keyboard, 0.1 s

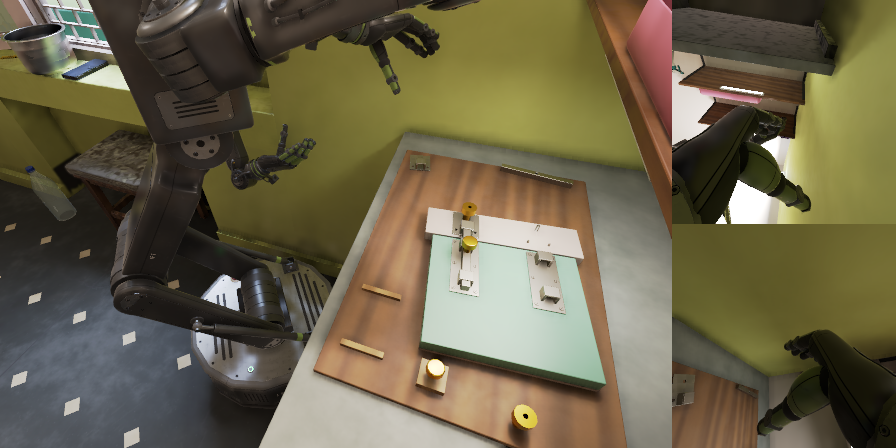R 142 298 725, 62 76 -18, 59 -31 75, 96, tips 15 -12 123, 21 106 124, 4 106 125, -13 107 122, -28 104 102. L -129 547 895, 50 -73 46, -70 -3 71, 96, tips 15 12 123, 21 -106 124, 4 -106 125, -13 -107 122, -28 -104 102. Base. Camera 1344, -2 72 70, 100 3 0

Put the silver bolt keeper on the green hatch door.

B 7 2 1.3
